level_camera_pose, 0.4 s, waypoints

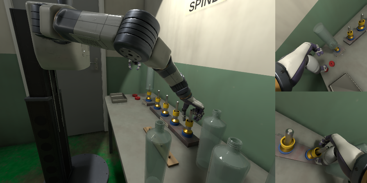R 289 315 575, 1 100 -1, 99 -1 14, 50, tips 15 13 124, 24 77 125, 6 78 126, -10 41 57, -22 41 52. L -25 133 1096, 0 100 0, -99 0 -14, 44, tips 16 -17 124, 24 -76 125, 6 -77 125, -10 -40 66, -21 -39 59. Base. Camera 1166, 1 30 95, 100 -4 0
R572579394501600499599499514050t500500500i500500500m500500500r500500500l500500500 L494533524500600500401500486044t500500500i500500500m500500500r500500500l500500500 B500500500

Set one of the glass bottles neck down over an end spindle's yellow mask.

R572559394501600499599499515052i500502500m500502500r500499506l501498508
